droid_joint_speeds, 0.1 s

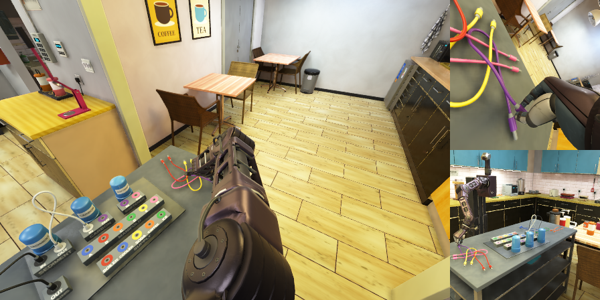R joints 49 81 -102 63 59 -49 100, 236 -670 41, -23 1 -97, -4 -100 0, 3, tips 13 28 105, 13 50 106, 5 38 53, -9 35 47, -18 35 43. Torso joints 811. Base. Head -78 37. Camera 68 -89 687, 16 -78 -60, -98 -20 0

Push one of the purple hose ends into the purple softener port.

[-0.13, 0.13, -0.05, 0.09, -0.46, 0.55, -0.08, 0.99, 0.000, 0.000, 0.000, 0.000, 0.000, 0.000, 0.000, 0.000, 0.000, 0.000, 0.000, 0.000, 0.000, 0.000, 0.000, 0.000, 0.000, 0.000, 0.00, 0.00, 0.00]
